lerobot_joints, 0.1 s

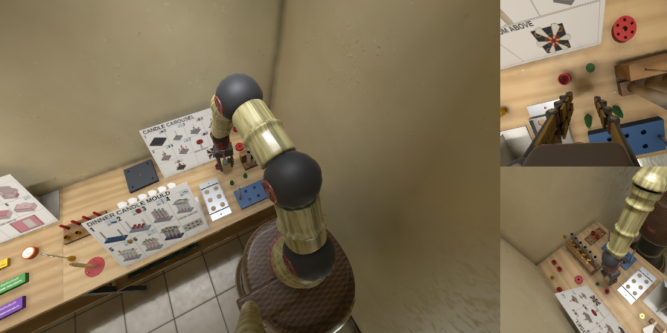R joints -4 35 36 83 0 25 15, 604 40 888, 1 0 -100, -19 -98 0, 46. Torso joints 378. Base. Camera 39 163 1853, 45 -22 -87, -43 -90 0
{"j1.pos": -4.0, "j2.pos": 35.1, "j3.pos": 36.2, "j4.pos": 83.3, "j5.pos": -0.3, "j6.pos": 24.7, "j7.pos": 15.4, "grip.pos": 35, "t1.pos": 378.4, "forward.pos": 0.0, "left.pos": 0.0, "turn_left.pos": 0.0}

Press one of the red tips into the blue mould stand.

{"j1.pos": -4.0, "j2.pos": 37.3, "j3.pos": 36.7, "j4.pos": 82.1, "j5.pos": -0.3, "j6.pos": 23.4, "j7.pos": 16.2, "grip.pos": 35, "t1.pos": 378.3, "forward.pos": 0.0, "left.pos": 0.0, "turn_left.pos": 0.0}
